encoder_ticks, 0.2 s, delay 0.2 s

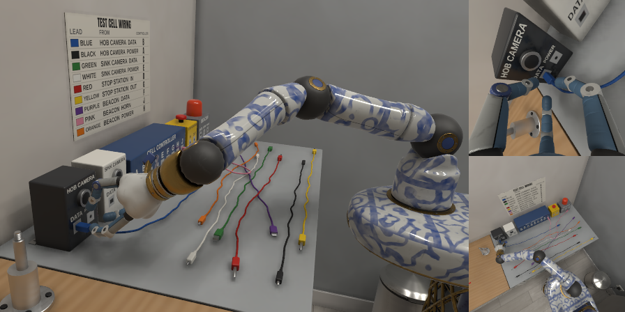R joints -17 73 58 62 62 -63 93, 715 401 77, 82 -1 -57, -57 -2 -82, 31, tips 0 -23 146, 21 12 146, -20 12 146. Torso joints 525. Base. Camera 317 962 433, 23 -92 -32, -96 -26 7
1859,2878,2704,2754,2755,1335,3104,31,0,-23,146,21,12,146,-20,12,146,525,0,0,2048

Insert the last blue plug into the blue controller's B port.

1898,2847,2723,2818,2783,1207,3185,39,0,-28,147,24,14,147,-23,13,146,526,0,0,2048
